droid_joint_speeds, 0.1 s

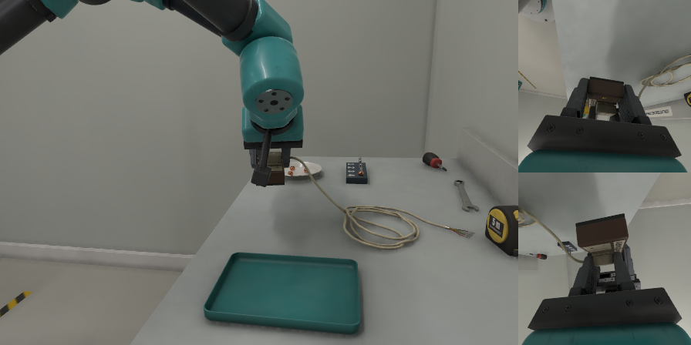R joints -19 52 79 34 37 -85, 704 67 143, 15 69 -71, -98 22 1, 29. L joints -9 51 76 8 58 -97, 705 105 116, -10 -44 -89, 98 -22 0, 50. Camera 557 -607 319, 17 94 -30, 98 -19 -4

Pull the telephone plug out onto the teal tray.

[-0.01, -0.03, -0.01, -0.03, 0.02, 0.05, 1.00, 0.00, 0.00, 0.00, 0.00, 0.00, 0.00, 0.58]
